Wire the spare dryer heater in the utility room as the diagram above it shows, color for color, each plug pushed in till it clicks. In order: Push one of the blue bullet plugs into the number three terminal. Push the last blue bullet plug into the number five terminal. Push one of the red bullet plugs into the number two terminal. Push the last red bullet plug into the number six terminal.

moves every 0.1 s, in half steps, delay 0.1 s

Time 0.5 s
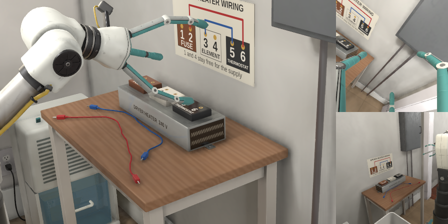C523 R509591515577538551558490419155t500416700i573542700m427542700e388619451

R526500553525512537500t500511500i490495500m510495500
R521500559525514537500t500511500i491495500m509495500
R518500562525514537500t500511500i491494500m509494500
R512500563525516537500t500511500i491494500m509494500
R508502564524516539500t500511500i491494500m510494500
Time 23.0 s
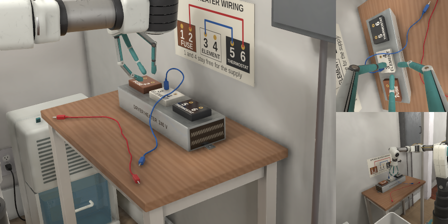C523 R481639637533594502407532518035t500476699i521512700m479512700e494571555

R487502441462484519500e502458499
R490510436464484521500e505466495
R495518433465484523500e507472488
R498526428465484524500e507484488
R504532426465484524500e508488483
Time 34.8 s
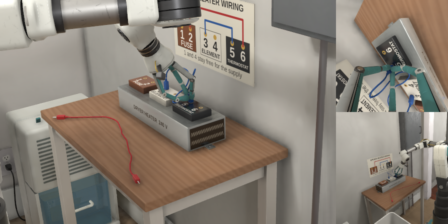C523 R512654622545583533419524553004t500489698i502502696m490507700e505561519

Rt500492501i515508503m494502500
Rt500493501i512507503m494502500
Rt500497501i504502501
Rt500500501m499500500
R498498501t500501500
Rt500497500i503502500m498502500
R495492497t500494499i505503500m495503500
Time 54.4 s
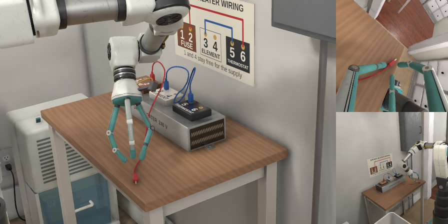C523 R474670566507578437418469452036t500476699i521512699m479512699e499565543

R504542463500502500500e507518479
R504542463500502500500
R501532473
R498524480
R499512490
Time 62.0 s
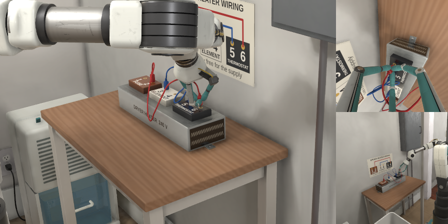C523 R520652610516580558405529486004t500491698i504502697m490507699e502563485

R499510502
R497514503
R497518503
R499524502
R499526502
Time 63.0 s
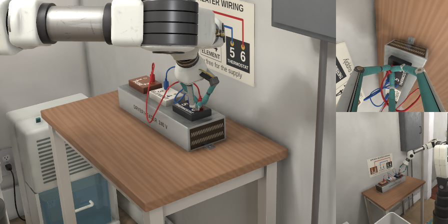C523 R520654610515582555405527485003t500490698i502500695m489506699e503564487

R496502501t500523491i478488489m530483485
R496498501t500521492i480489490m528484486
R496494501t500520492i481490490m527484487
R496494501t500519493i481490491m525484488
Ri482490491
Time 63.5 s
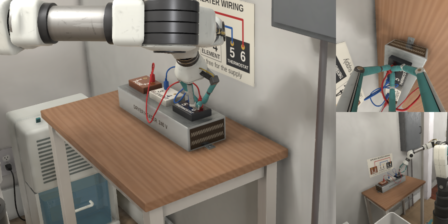C523 R520654610515583554405527485004t500490698i502501696m490507699e503563487

Rm524484488
Rt500512496i489494495m516489493
hold
Ri490495496
hold
Rt500506498i495497498m508494497
Rt500499500i499500500m500499500
Ri501500500m499500500
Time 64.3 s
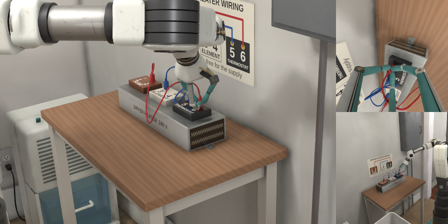C523 R520653610515583554405527485006t500489698i503501697m489507699e503563487

Rt500499500i502501500m499501500
R496496499t500498500i502501500m499501500
R495494497t500497500i502502500m498501500
R494488493t500490500i511507501m493503499
R492480488t500486501i517510502m488506500
R491468482t500482501i521512502m485508500
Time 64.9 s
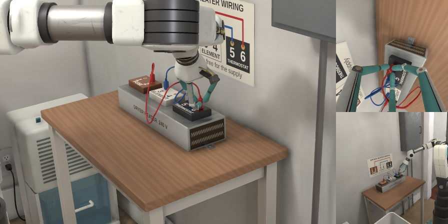C523 R520652609515583554405527485022t500480699i511506697m484510699e502563486

R488454474t500485501i518511502m486508501e489480462
R483442463m491505500
R476432451t500496500
R462428440i502501500
R447428432
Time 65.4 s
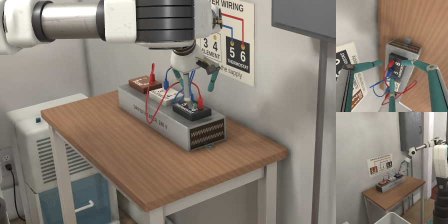C523 R517641601515583554405527485062t500462700i532519700m468519700e498558475

R437436431
R431448434
R437462445
R444474458e469498451
R461484472
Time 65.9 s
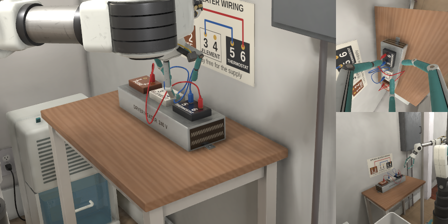C523 R506630588515582555405527485063t500462700i533519700m468519699e492557461

hold
hold
hold
hold
hold
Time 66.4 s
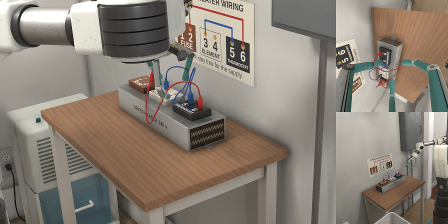C523 R501628584515583554405527485063t500462700i533519700m468519699e490556458

hold
hold
hold
hold
hold
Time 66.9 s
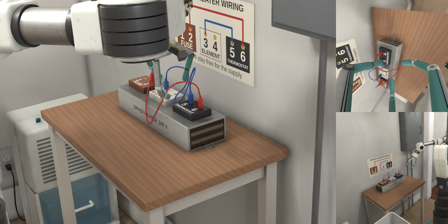C523 R501628584515583554405527485063t500462700i533519700m468519699e490556458

hold
hold
hold
hold
hold
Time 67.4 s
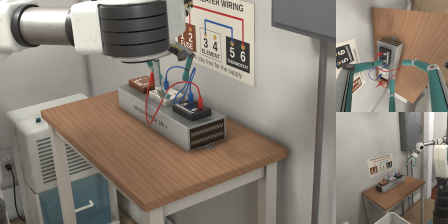C523 R501628584515583554405527485063t500462700i533519700m468519699e490556458

done
